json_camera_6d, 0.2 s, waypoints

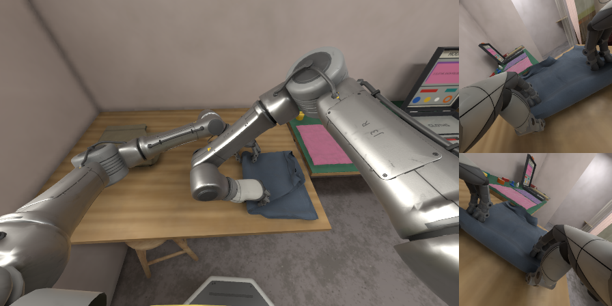R 82 156 609, 19 56 81, 97 -21 -8, 35, tips 14 20 134, 25 70 136, 7 72 135, -11 67 131. L 77 28 725, 21 73 66, -98 16 13, 33, tips 14 -21 134, 25 -69 135, 7 -72 135, -11 -72 131. Base. Head 3 48. Camera 1357, 0 -67 -74
{"right": {"position": [0.082, 0.156, 0.609], "rotation": [-0.125, -0.801, 0.586, 0.974, -0.212, -0.082], "gripper": 0.035, "thumb": [0.014, 0.020, 0.134], "index": [0.025, 0.070, 0.136], "middle": [0.007, 0.072, 0.135], "ring": [-0.011, 0.067, 0.131]}, "left": {"position": [0.077, 0.028, 0.725], "rotation": [0.009, 0.669, -0.743, -0.978, 0.163, 0.134], "gripper": 0.033, "thumb": [0.014, -0.021, 0.134], "index": [0.025, -0.069, 0.135], "middle": [0.007, -0.072, 0.135], "ring": [-0.011, -0.072, 0.131]}, "base": [0.000, 0.000, 0.000], "head": [0.049, 0.830]}

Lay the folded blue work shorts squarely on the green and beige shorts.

{"right": {"position": [0.086, 0.158, 0.612], "rotation": [-0.130, -0.796, 0.591, 0.964, -0.241, -0.113], "gripper": 0.016, "thumb": [0.014, 0.024, 0.134], "index": [0.025, 0.064, 0.136], "middle": [0.007, 0.067, 0.135], "ring": [-0.011, 0.063, 0.132]}, "left": {"position": [0.081, 0.031, 0.729], "rotation": [0.005, 0.668, -0.744, -0.967, 0.192, 0.166], "gripper": 0.024, "thumb": [0.015, -0.025, 0.134], "index": [0.025, -0.064, 0.135], "middle": [0.007, -0.067, 0.135], "ring": [-0.011, -0.067, 0.131]}, "base": [0.000, 0.000, 0.000], "head": [0.050, 0.830]}
